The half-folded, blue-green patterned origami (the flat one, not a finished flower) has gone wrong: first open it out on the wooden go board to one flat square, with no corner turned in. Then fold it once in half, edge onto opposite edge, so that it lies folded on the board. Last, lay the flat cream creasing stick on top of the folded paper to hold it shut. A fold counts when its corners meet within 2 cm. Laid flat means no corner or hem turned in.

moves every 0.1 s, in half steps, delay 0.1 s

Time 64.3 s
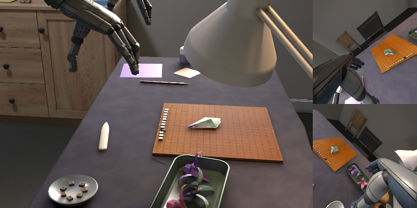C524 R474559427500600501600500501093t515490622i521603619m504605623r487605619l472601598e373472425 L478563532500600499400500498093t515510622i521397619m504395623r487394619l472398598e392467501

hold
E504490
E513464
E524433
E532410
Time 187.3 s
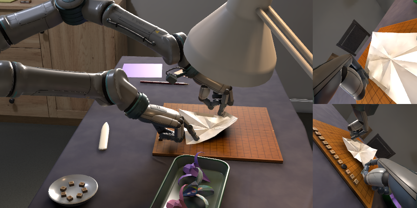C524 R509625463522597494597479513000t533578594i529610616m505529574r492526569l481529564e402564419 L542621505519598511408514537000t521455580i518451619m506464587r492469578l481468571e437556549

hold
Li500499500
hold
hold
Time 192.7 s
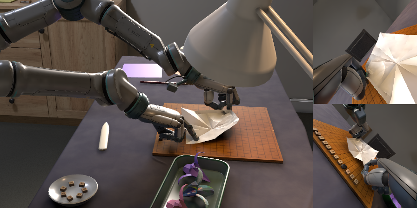C524 R509625463522597494597479513000t533578594i529610616m505529574r492526569l481529564e402563419 L548621502538593500413536534000t521455580i518450619m506464587r492469578l481468571e437552545

hold
L502500502
L509494513
R500502500i500499500 L516484525
L514460523
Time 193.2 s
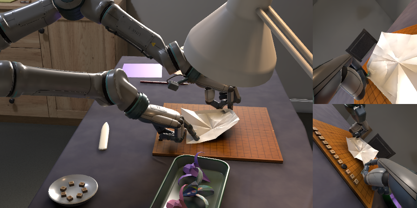C524 R509625463522597494597479513000t533578594i530611616m505529574r492526569l481529564e402563419 L549620504538593500413536534000t521455580i518450619m506464587r492469578l481468571e437552544

L507438511
Ri499499501 L496434494
L484450477
L471472456
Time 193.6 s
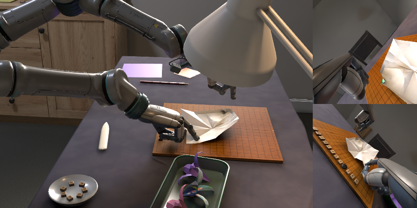C524 R509625463522597494597479513000t533578594i529611615m505529574r492526569l481529564e402563419 L550608505538592500413536534000t521455580i518450619m506464587r492469578l481468571e435549547

Ri500499500 L462492445e483452463
Ri501500500 L471502462
Ri500499500 L489504487
Ri500498501
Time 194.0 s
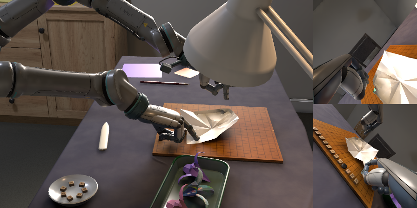C524 R509625463522597494597479513000t533578594i529612615m505529574r492526569l481529564e402564419 L544606497538592500413536534000t521455580i518450619m506464587r492469578l481468571e432540541

hold
Ri500497501
Ri500498501
L500504498
